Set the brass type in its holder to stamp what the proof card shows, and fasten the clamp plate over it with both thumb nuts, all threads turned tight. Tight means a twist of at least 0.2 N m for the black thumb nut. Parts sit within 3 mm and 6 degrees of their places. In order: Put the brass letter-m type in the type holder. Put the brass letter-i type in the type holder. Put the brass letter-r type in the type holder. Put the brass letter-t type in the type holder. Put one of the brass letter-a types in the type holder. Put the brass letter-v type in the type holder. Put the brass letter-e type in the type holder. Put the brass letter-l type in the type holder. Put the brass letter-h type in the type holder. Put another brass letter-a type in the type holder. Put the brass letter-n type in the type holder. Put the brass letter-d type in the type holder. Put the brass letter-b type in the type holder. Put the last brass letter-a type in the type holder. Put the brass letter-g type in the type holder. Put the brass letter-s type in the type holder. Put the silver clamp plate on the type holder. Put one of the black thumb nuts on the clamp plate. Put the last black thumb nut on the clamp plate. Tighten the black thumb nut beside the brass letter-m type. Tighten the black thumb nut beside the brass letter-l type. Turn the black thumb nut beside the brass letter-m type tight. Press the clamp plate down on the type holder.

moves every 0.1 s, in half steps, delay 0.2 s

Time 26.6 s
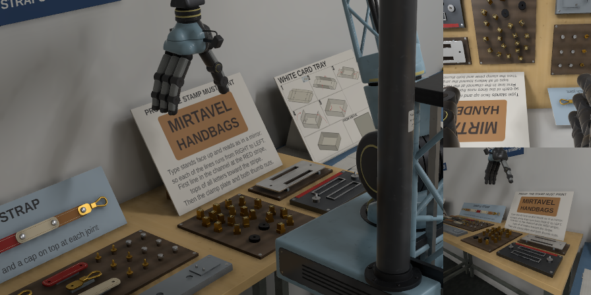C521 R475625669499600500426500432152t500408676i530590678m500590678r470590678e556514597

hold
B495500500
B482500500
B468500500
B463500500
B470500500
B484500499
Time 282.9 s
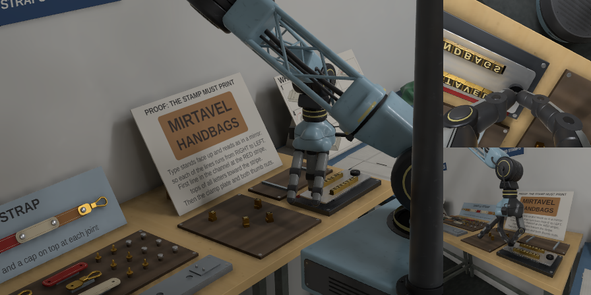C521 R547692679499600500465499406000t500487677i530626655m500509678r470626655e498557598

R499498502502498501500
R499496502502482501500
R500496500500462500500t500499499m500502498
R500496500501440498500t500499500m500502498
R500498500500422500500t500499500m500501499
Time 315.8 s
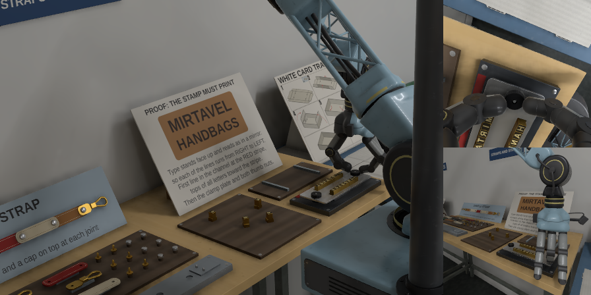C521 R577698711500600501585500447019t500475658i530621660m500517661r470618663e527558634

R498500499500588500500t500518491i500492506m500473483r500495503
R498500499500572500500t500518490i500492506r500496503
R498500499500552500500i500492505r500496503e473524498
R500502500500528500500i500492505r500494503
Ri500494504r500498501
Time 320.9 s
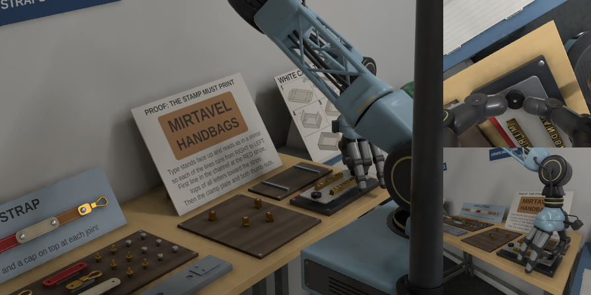C521 R577698711500600500528500404018t500476659i530600674m500517661r470599674e518566634

Rt500499500i500504498m500500501r500505497
Rm500501500r500504498
Rt500499500
R500500500t500498500m500502500
Rt500496500m500504500
Rt500495500i500507495m500508500r500507496
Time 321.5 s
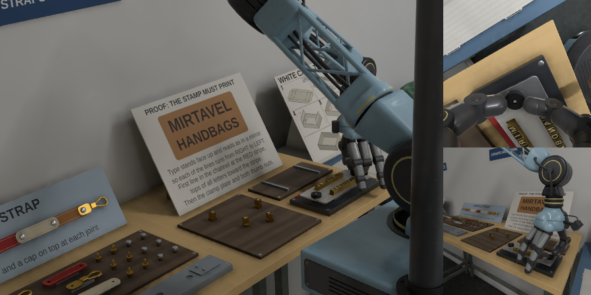C521 R577698711500600500527500404019t500475659i530603673m500518661r470603672e518567634

Rt500497499i500512492m500506499r500514491
Rt500500499i500513491r500516489
Ri500514490r500513490
Ri500510492r500508493
R500500500500496500500t500501500i500507494r500505496
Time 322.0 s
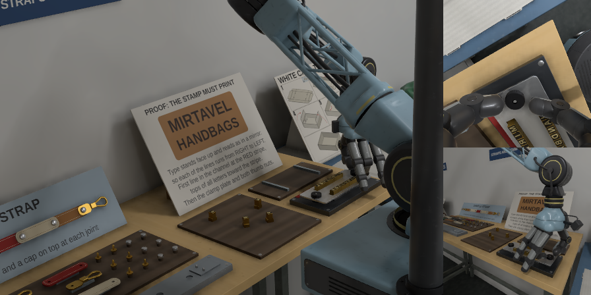C521 R577698711500600500527500404030t500472658i530617663m500525660r470619662e518567634

R502500501500482500500r500503497
R502500501500462500500
R502500501499438502500
R502498501499420502500
R501498502502412501500r500503497e537468501
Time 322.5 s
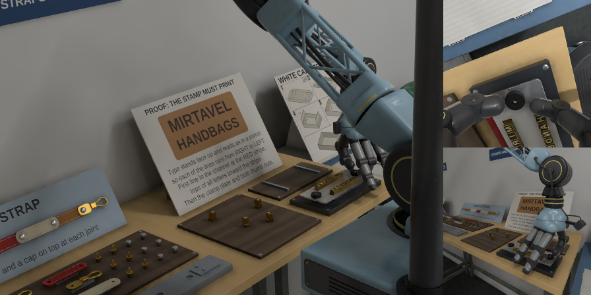C521 R577699711500600500552500415029t500473658i530624657m500525660r470620661e521563634

R501498502502414501500r500503497
R500500500500430500500r500506495
R502500501500450500500
R500500500500472500500r500505496
Rr500503497
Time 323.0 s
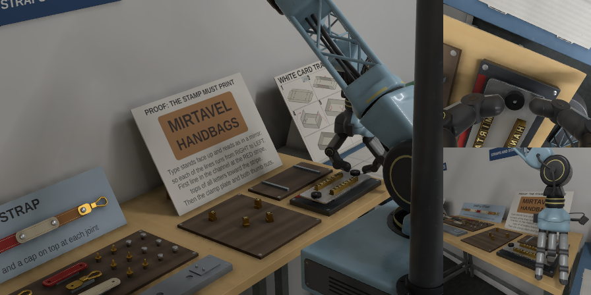C521 R577698712500600500594500467029t500473658i530624657m500525660r470622660e530556635

hold
hold
R499500498t500503500m500496500
Rt500505500m500495500
Rm500495500
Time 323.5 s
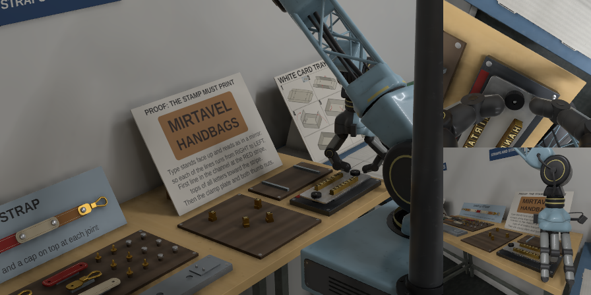C521 R577698712500600500596500471028t500473658i530624657m500524660r470625657e531556635

Rt500499500m500495500
Rm500495500
Rm500495500
Rm500495500
R500500500500504500500t500502499m500498498r500499501
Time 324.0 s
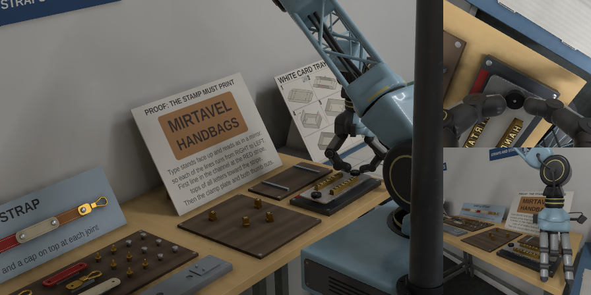C521 R577698711500600500596500471020t500474658i530624657m500517660r470625657e531556635

R498500499500518500500t500508497i500496504m500490494r500495504
R498500499500538500500t500513494i500493506m500482488r500493506
R498500499500562500500t500517491i500493506m500475483r500492506
R499500498500580500500i500492506r500492506e457532497
R497500497500588500500t500518490i500492506m500473483r500492506
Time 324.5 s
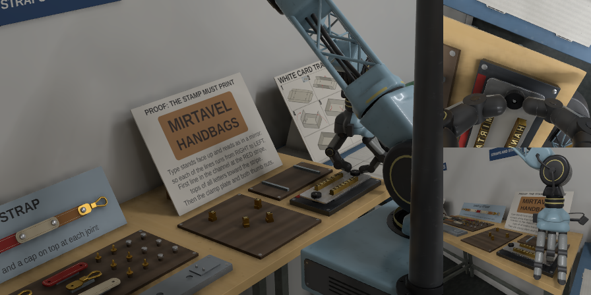C521 R577698711499600500588501453019t500475658i530620661m500517660r470620661e529557635

R498500499500588500500i500492506r500492505
R500500500500574500500t500518490i500492505r500492505
R498502499498552499500i500493504r500492505
R498502499498528499500i500495503r500492505
Ri500494503r500492505
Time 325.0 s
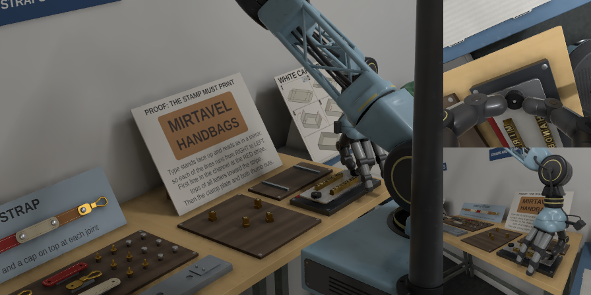C521 R577698711499600500531501405018t500475659i530606671m500517660r470606670e519565634

Ri500494503r500492504
R500502500
Rt500514493m500479488r500498501
Rt500505498i500501500m500492497r500502499
Rt500499500i500502499m500500501r500503499
Ri500502499m500501500r500503499
Rt500499500
Rt500498500m500502500
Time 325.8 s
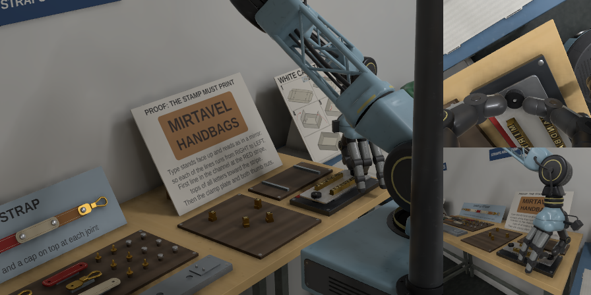C521 R577698711499600500527500404019t500475659i530601674m500517661r470599675e518566634

Rt500496500m500504500
Rt500494500i500508495m500509500r500508495
Rt500492500i500515490m500511499r500514491
Rt500491501i500516489m500511499r500518487
Rt500490505i500514490m500511502r500515489
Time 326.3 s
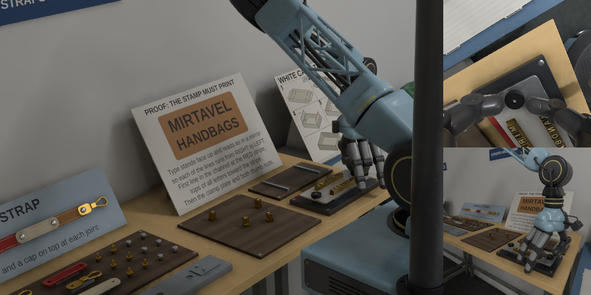C521 R577699711499600500527500404033t500469658i530609669m500525661r470607670e518566634

Rt500489510i500509493m500511508r500511492
Rt500492509i500505496m500509509r500506495
Ri500502498r500503498
Rt500493504
Rt500494501i500502498r500501499
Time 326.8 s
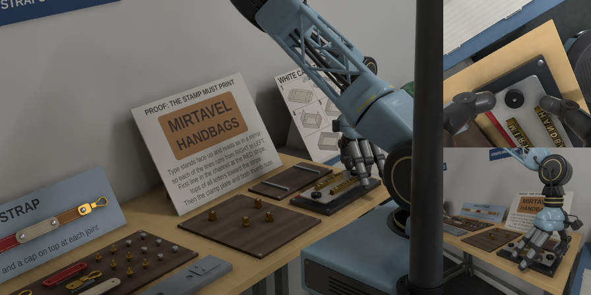C521 R577698711499600500527500404056t500460666i530623659m500539668r470623658e518565634

Rt500492500i500503497
Rt500496497
R499506502
R499490502m500501501
R499468498t500500501
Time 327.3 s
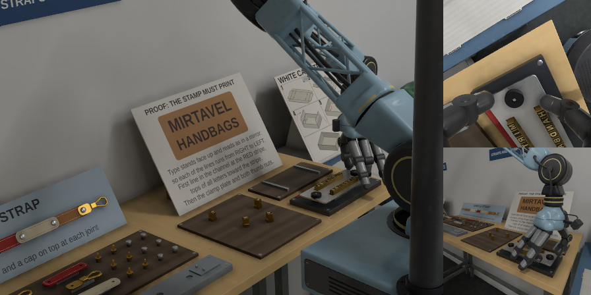C521 R577698711499600500527500404060t500457665i530622659m500540669r470624657e518566634

R496428486t500500502e493462460
R491396474
R484382457t500500502m500499500
R480386448t500500501
R485414460
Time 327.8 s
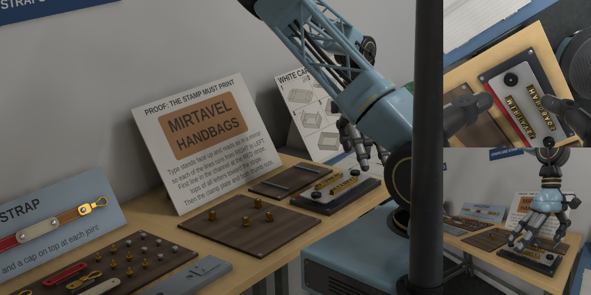C521 R575678706499600500527501404061t500457666i530622659m500541670r470624657e518554621

R490448476
R498476493498500499500
hold
hold
hold
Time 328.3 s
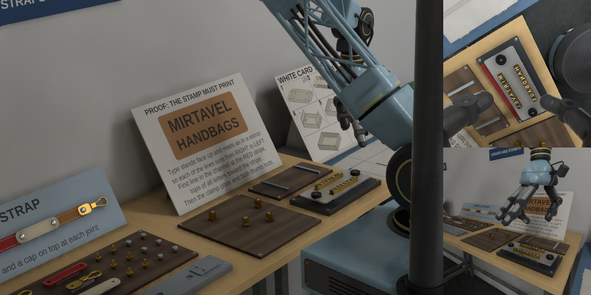C521 R573664700500600500527501404061t500457667i530622659m500541670r470624657e518545611

hold
hold
hold
hold
hold
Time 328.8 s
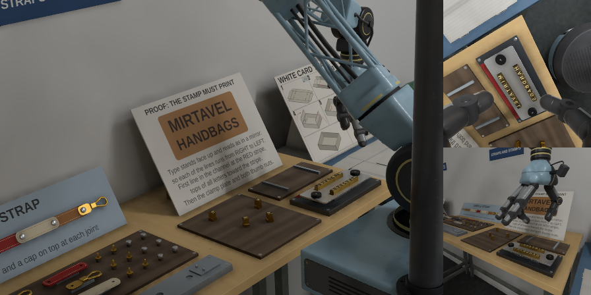C521 R573664700500600500527500404061t500457667i530622659m500541670r470624657e518546611

hold
hold
hold
hold
hold
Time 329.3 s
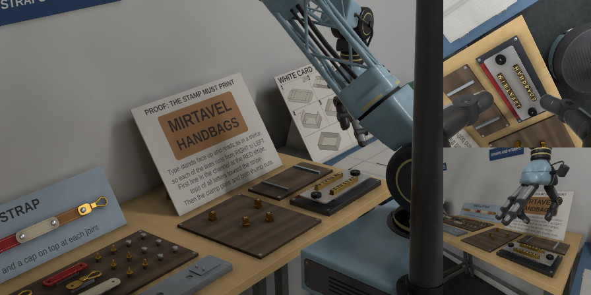C521 R573664700500600500527500404061t500457667i530622659m500541670r470624657e518546611

done
